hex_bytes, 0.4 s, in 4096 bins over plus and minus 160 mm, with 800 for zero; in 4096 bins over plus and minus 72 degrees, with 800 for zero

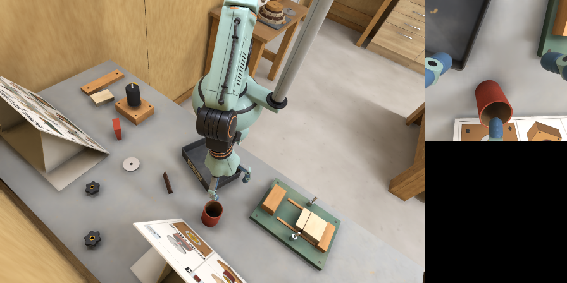R 138 636 363, 27 96 -2, 48 -15 -86, 101, tips 0 -58 147, 51 29 147, -51 29 147. Base. Camera 1609, 12 77 62, 99 -16 0

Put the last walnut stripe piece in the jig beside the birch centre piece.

42643371D84487D6A64A0800800800800800800800800800800800800
